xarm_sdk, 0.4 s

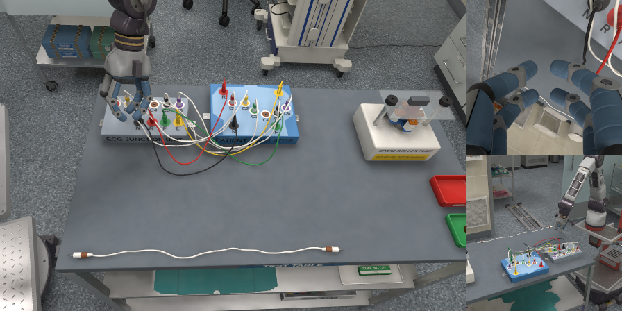R 692 -25 162, -28 -36 -89, 91 18 -36, 13, tips 18 -14 147, 18 15 147, -18 15 147, -18 -15 146. Base. Camera 705 -570 767, 25 49 -84, 93 -35 8
arm.set_servo_cartesian([692.4, -25.2, 162.4, -158.0, 16.0, 107.7])
arm.set_gripper_position(88)
arm.move_thumb(18.3, -14.5, 146.6)
arm.move_index(18.4, 14.5, 146.6)
arm.move_middle(-18.4, 14.5, 146.6)
arm.move_ring(-18.4, -14.8, 146.3)
base.move(0.0, 0.0, 0.0)

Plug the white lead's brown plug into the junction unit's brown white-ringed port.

arm.set_servo_cartesian([659.4, -77.7, 163.8, -147.4, 4.4, 116.8])
arm.set_gripper_position(89)
arm.move_index(18.4, 14.3, 146.8)
arm.move_middle(-18.4, 14.6, 147.1)
arm.move_ring(-18.4, -15.3, 146.6)
